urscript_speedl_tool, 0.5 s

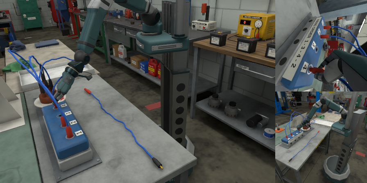R -407 449 841, -67 74 1, 1 1 -100, 6, tips 16 32 124, 15 61 125, 7 45 62. Base. Camera 1414, -2 45 89, 100 5 0

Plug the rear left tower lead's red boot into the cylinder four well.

speedl(in_tool([0.030, -0.001, 0.033, 0.00, 0.00, 0.01]), a=5)
rq_move(255)
set_thumb([-0.006, 0.000, -0.001])
set_index([0.000, -0.001, -0.002])
set_middle([0.000, 0.000, 0.000])
set_base([0.000, 0.000, 0.000])
